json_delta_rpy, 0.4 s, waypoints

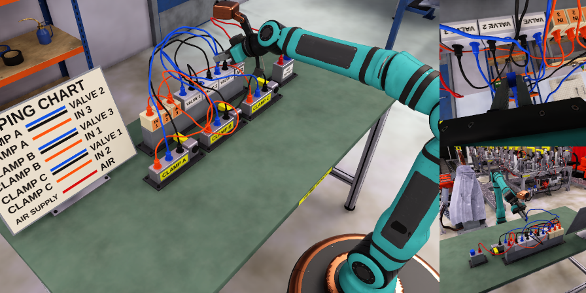R 756 17 263, 82 23 -52, -27 96 0, 14. Base. Camera -70 816 908, 53 -51 -67, -70 -72 0

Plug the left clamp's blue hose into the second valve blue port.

{"arm": {"position": {"x": 61.5, "y": 17.3, "z": -67.3}, "rotation": {"roll": 1.8, "pitch": -6.3, "yaw": -1.5}, "grip": 0.00}, "base": {"forward": 0.1, "left": -0.1, "turn_left": 0.0}}
